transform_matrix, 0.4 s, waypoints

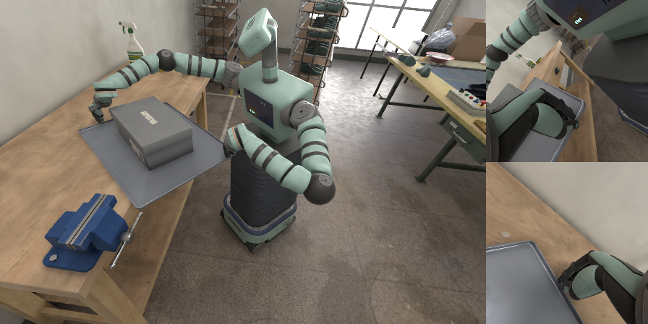R 695 -438 902, 1 -4 -100, 37 -93 4, 0, tips 12 42 100, 18 45 105, 3 46 103. L 353 83 896, -1 -6 -100, 22 97 -7, 0, tips 16 -33 104, 20 -44 105, 4 -41 104. Camera 770 634 1490, -50 -55 -67, -78 62 7
right matrix: 0.929 0.370 0.013 0.695 0.370 -0.928 -0.040 -0.438 -0.003 0.042 -0.999 0.902; gripper: 0.000; thumb: 0.012 0.042 0.100; index: 0.018 0.045 0.105; middle: 0.003 0.046 0.103
left matrix: -0.976 0.216 -0.013 0.353 0.216 0.974 -0.064 0.083 -0.001 -0.065 -0.998 0.896; gripper: 0.000; thumb: 0.016 -0.033 0.104; index: 0.020 -0.044 0.105; middle: 0.004 -0.041 0.104

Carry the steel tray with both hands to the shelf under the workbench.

right matrix: 0.928 0.372 0.014 0.696 0.372 -0.928 -0.031 -0.435 0.001 0.033 -0.999 0.900; thumb: 0.012 0.035 0.102; middle: 0.003 0.050 0.105
left matrix: -0.974 0.225 -0.017 0.353 0.226 0.972 -0.061 0.083 0.003 -0.063 -0.998 0.896; thumb: 0.014 -0.056 0.092; index: 0.016 -0.029 0.098; middle: 0.004 -0.036 0.101
